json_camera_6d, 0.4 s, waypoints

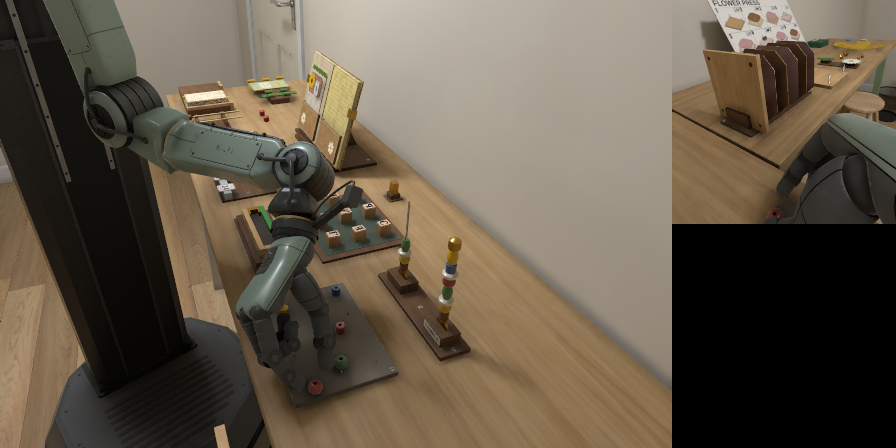R -34 178 619, 41 91 3, -76 36 -55, 13, tips 19 34 148, 21 79 150, 8 52 90, -14 48 79. Camera 528, 0 -84 -54
{"arm": {"position": [-0.034, 0.178, 0.619], "rotation": [0.510, -0.199, -0.837, -0.758, 0.356, -0.547], "gripper": 0.013, "thumb": [0.019, 0.034, 0.148], "index": [0.021, 0.079, 0.150], "middle": [0.008, 0.052, 0.090], "ring": [-0.014, 0.048, 0.079]}}

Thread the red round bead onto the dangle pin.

{"arm": {"position": [-0.031, 0.195, 0.626], "rotation": [0.518, -0.204, -0.831, -0.752, 0.355, -0.556], "gripper": 0.013, "thumb": [0.019, 0.034, 0.148], "index": [0.021, 0.079, 0.150], "middle": [0.008, 0.053, 0.089], "ring": [-0.014, 0.048, 0.079]}}
